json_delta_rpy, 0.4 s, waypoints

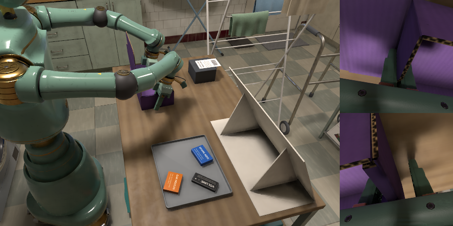R 526 -126 21, -40 -6 -91, -3 -100 9, 38. L 547 101 17, -25 1 -97, -4 -100 0, 2. Base. Camera 324 -924 726, 24 70 -68, 95 -32 0

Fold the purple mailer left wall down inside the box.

{"right": {"position": {"x": -3.5, "y": -2.5, "z": -9.0}, "rotation": {"roll": -2.6, "pitch": 3.8, "yaw": 0.1}}, "left": {"position": {"x": -0.2, "y": 1.4, "z": -6.5}, "rotation": {"roll": 0.2, "pitch": 0.5, "yaw": 0.0}, "grip": 0.24}}
